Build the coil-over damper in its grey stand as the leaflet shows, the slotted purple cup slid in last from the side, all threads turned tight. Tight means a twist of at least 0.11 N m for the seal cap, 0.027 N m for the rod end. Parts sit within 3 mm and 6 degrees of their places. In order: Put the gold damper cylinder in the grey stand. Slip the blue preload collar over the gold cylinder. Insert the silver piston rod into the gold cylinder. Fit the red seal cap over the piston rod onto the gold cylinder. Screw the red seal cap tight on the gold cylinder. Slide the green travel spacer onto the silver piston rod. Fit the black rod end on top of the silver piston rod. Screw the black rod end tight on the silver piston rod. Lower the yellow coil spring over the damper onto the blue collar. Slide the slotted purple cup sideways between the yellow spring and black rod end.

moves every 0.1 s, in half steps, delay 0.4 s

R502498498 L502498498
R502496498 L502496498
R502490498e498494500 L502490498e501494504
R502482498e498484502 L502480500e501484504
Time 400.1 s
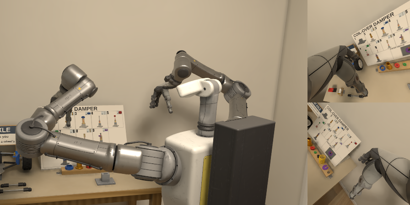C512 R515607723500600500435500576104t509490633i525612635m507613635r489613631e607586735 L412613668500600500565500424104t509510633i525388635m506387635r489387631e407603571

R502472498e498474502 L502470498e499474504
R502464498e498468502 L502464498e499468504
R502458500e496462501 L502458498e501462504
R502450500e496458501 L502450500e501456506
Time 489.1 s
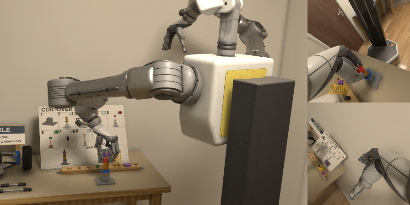C512 R526536719500600500435500576104t509490633i525612635m507613635r489613631e618515731 L458653671500600500402500522019t516467633i526432635m506432635r489453560e426571600

Lt501470488i498516494
L502500498500508500500t501470488
L502500498500526500500t501469488
L500500498500540500500t501469488i497515495
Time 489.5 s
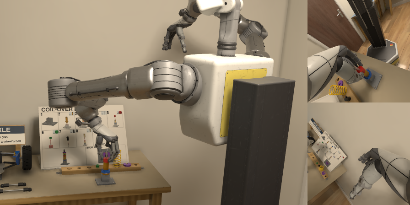C512 R526536719500600500435500576104t509490633i525612635m507613635r489613631e618515731 L458653671500600500403500523018t516467633i525432635m506433635r488453560e426571601

L502500498500546500500t501469488
L502500498500548500500t501469487e521496545
L502500498498548500500t501470488i498516494
L502500498498548502500t501470488
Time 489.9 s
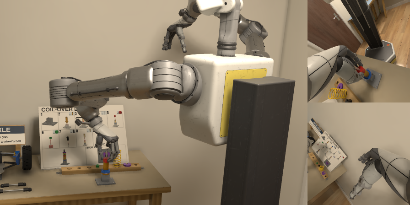C512 R526536719500600500435500576104t509490633i525612635m507613635r489613631e618515731 L458653671500600501408500539018t516467633i526433635m506433635r488453560e427571604

L502500498500548502500t501470488
L499498496500546500500t501470488m500514494
L499498496500546500500t501470488i496516494
L499500496500540502500t501469488
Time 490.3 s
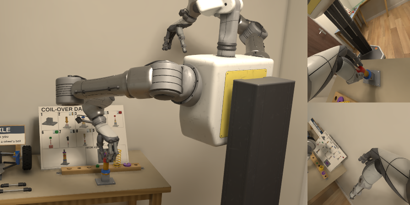C512 R526536719500600500435500576104t509490633i525612635m507613635r489613631e618515731 L458653671500600500426500567017t516467633i527432635m506434635r488453560e431571612

L499500496500524502500t501470488i496517494m501512495
Lt501469488m501511495
L499500496t500470487i497519493
Lt500470488m499509496
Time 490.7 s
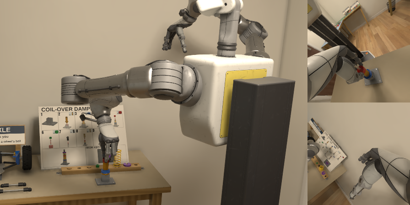C512 R526536719500600500435500576104t509490633i525612635m507613635r489613631e618515731 L459653671501600500448500586017t516466633i526431635m505436634r488453560e434571616

Lt500470488
L500500498500502500500t500470488
Lt500471488
L499502496500502500500t500471488
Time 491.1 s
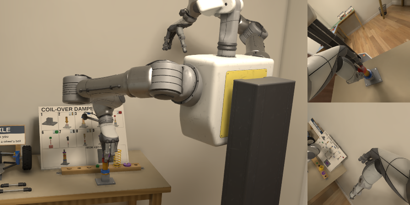C512 R526536719500600500435500576104t509490633i525612635m507613635r489613631e618515731 L459653671500600500454500589016t516466633i526431636m506437634r488453560e434571617

Lt500471488m501507496
Lt500471488i496520493
L500502498500504500500t500471488
L500500498500518500500t500471488
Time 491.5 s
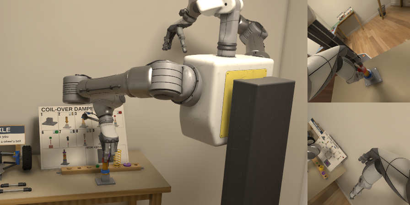C512 R526536719500600500435500576104t509490633i525612635m507613635r489613631e618515731 L458653671500600500456500590015t516465633i526430636m506438634r488453560e435571618

L499500496500530500500t499471488i497521492m499506497e511492517
L499500496500534500500t499472488
L499500496500536500500t499472488m500505498
L499500496500536502500t499472489
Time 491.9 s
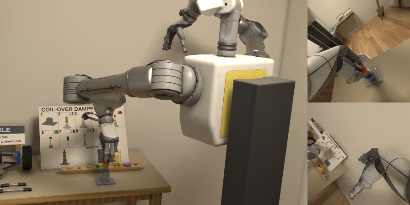C512 R526536719500600500435500576104t509490633i525612635m507613635r489613631e618515731 L459653672500600500461500592015t516465633i525430636m507438633r488453560e435571619

L497500496500532502500t499472488i497523491m500502499
L495500497t499471488i496525491m500502500
Lt499471488m500501501
Lt499471488m500500501
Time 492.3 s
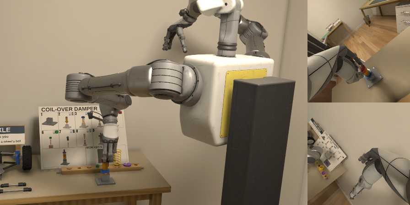C512 R526536719500600500435500576104t509490633i525612635m507613635r489613631e618515731 L459653671501600500483500599012t516464633i526429636m506442632r488453560e436569621

Lt499471488i497526490
L499500496500500500500t498471488
Lt498472488
Lt498472488i497527490
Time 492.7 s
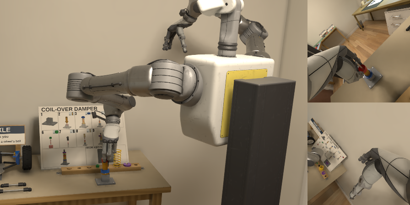C512 R526536719500600500435500576104t509490633i525612635m507613635r489613631e618515731 L459653671500600500494500600011t516463633i525429636m506443632r488453560e437569622

Lt498472488
L499498496500500500500t498472488
Lt497472488
Lt497473489i499524491m500507495
Lt497474489
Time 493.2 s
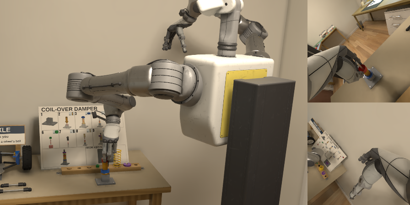C512 R526536719500600500435500576104t509490633i525612635m507613635r489613631e618515731 L459653671500600499494501600010t517463633i524429636m506443632r488453560e437569622

Lt497478492i499519494m500504498
L495502497502498500500t499492497i498507498m500497502
L493504497t500501500i499500500m500494504
L493504497502498500500i499500500
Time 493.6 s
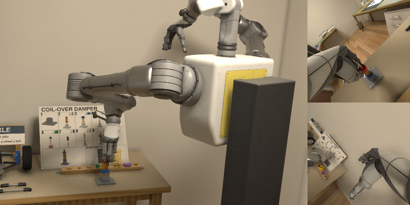C512 R526536719500600500435500576104t509490633i525612635m507613635r489613631e618515731 L460653671500600499495501600007t517463633i526429636m506449629r488453560e438569622

L495502497502496500500t500501500i499500500m500496502
L497500496500492500500i499500500m500496501
L497500496500486500500t500502499i499498499m500494501
L497500496500478500500t499506500i500494499m500486503r500501503
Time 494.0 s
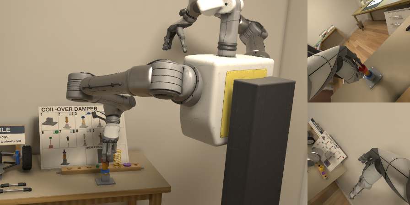C512 R526536719500600500435500576104t509490633i525612635m507613635r489613631e618515731 L459653671500600500494500600012t516465633i525427636m506445631r488453560e437569622

L497500496502468500500t498510500i501493499m501479503r501502506
L500500498502446500500t498509501i501497500m501479503r501503507
L502498498500424500500t499504501i501501500m501492501r500502507
L499498496500412500500t500500501i501503500m500501501e479508467
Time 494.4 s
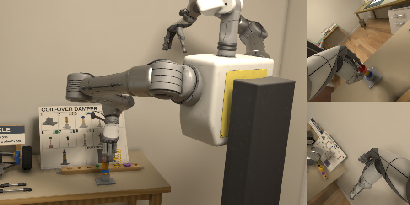C512 R526536719500600500435500576104t509490633i525612635m507613635r489613631e618515731 L459653671500600500485500599020t516468633i524425636m506438632r489454561e437570621

L500498498502410500500i501503500r500500503
L499498496502410500500
L499498496502410498500e466504436
L499498496502410498500
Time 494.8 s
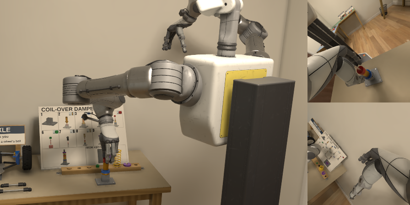C512 R526536719500600500435500576104t509490633i525612635m507613635r489613631e618515731 L459654671499600500440500580037t514476634i525423635m507422635r489457570e433571615

L500498498502414498500
L500498498502442498500
L502496498502476498500
hold
